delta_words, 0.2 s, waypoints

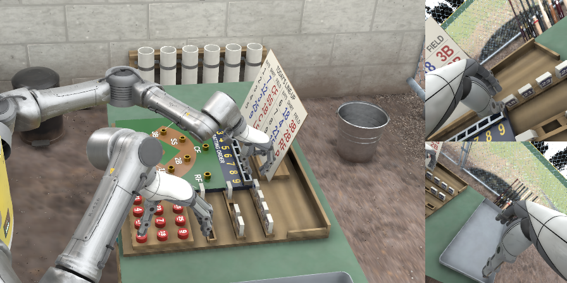R -37 850 923, 0 100 0, 98 0 18, 104, tips 9 -10 133, 25 112 135, 7 113 135, -11 113 131. L 178 1084 1422, 2 100 0, -98 2 -18, 22, tips 15 -31 134, 25 -70 135, 7 -70 135, -11 -44 71. Base. Camera 2039, 3 57 82, 100 -5 0

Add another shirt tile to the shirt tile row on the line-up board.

R right 0 tipaway 0 L right 12 down 2 near 53 tipaway 0 open 1t500501500i500500501m500501500r500500499 B500500500
